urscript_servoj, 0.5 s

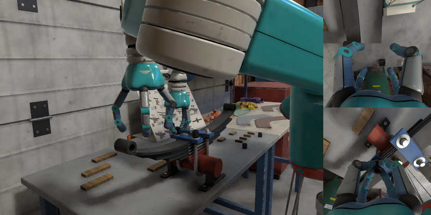R joints 97 7 -73 62 -87 90 82, 459 83 170, 0 0 -100, -99 15 0, 14, tips 0 -13 122, 14 0 123, 0 14 122, -14 0 123. L joints 70 89 -49 118 -74 99 -93, 376 367 258, -1 -1 -100, -78 -63 1, 77, tips 0 45 123, 45 0 123, 0 -45 123, -45 0 123. Torso joints 432. Base. Camera 77 765 381, 54 -83 -17, -84 -54 -3
servoj([1.6966, 0.1309, -1.2796, 1.0793, -1.5254, 1.5669, 1.4285]) # right
rq_move(228) # right
set_thumb([0.000, -0.013, 0.122]) # right
set_index([0.014, 0.000, 0.123]) # right
set_middle([0.000, 0.014, 0.122]) # right
set_ring([-0.014, 0.000, 0.123]) # right
servoj([1.2235, 1.5481, -0.8572, 2.0567, -1.2861, 1.7202, -1.6226]) # left
rq_move(100) # left
set_thumb([0.000, 0.045, 0.123]) # left
set_index([0.045, 0.000, 0.123]) # left
set_middle([0.000, -0.045, 0.123]) # left
set_ring([-0.045, 0.000, 0.123]) # left
set_torso([0.432])
set_base([0.000, 0.000, 0.0000])

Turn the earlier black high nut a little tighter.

servoj([1.6968, 0.1286, -1.2836, 1.0744, -1.5227, 1.5636, 1.5252]) # right
rq_move(255) # right
set_thumb([0.000, 0.008, 0.109]) # right
set_index([-0.018, 0.000, 0.098]) # right
set_middle([0.000, -0.016, 0.100]) # right
set_ring([0.019, 0.000, 0.097]) # right
set_base([0.000, 0.000, -0.0001])
